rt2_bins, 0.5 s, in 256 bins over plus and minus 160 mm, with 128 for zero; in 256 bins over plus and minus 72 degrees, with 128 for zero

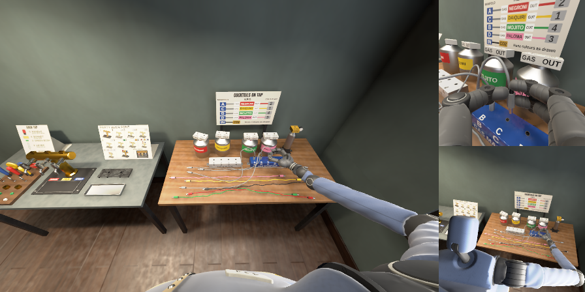R 883 -473 151, 89 44 -13, 45 -89 6, 4, tips 0 -17 158, 15 5 160, -15 15 160. Base. Camera 137 -16 970, 72 -5 -70, -8 -100 -1

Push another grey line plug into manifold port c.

0 143 136 98 136 124 125 255 128 127 129 128 129 129 128 129 129 128 128 128
